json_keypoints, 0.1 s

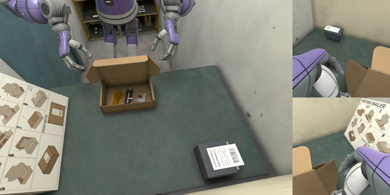R 505 13 1064, 3 64 -77, 94 -28 -20, 44, tips 15 17 125, 21 76 125, 4 77 125, -13 77 122. L 417 324 1063, 32 -55 -77, -70 -69 20, 44, tips 15 -17 124, 21 -76 125, 4 -76 126, -12 -77 121. Base. Camera 959 355 1557, -52 -9 -85, -13 99 -3
{"right": {"points": [500.9, -63.7, 1155.9, 474.5, 22.1, 1069.9, 535.0, 3.9, 1057.3], "thumb": [14.9, 17.0, 124.7], "index": [21.0, 76.3, 125.3], "middle": [3.9, 76.6, 125.2], "ring": [-12.6, 76.6, 121.8]}, "left": {"points": [378.0, 390.2, 1155.1, 394.7, 302.1, 1069.1, 439.3, 346.1, 1056.4], "thumb": [15.1, -17.3, 124.3], "index": [20.9, -76.3, 125.4], "middle": [4.0, -76.3, 125.6], "ring": [-12.1, -77.1, 121.4]}, "base": [0.0, 0.0, 0.000]}

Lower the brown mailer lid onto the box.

{"right": {"points": [507.0, -44.1, 1154.8, 479.7, 41.8, 1069.2, 540.4, 23.5, 1056.0], "thumb": [15.2, 16.8, 124.7], "index": [21.0, 76.5, 125.3], "middle": [3.9, 76.9, 125.2], "ring": [-12.6, 76.5, 121.8]}, "left": {"points": [397.9, 378.6, 1155.4, 414.0, 290.8, 1069.2, 458.2, 334.6, 1056.3], "thumb": [15.2, -17.6, 124.9], "index": [20.9, -76.1, 126.0], "ring": [-12.1, -76.9, 121.3]}, "base": [0.1, 0.1, 0.000]}
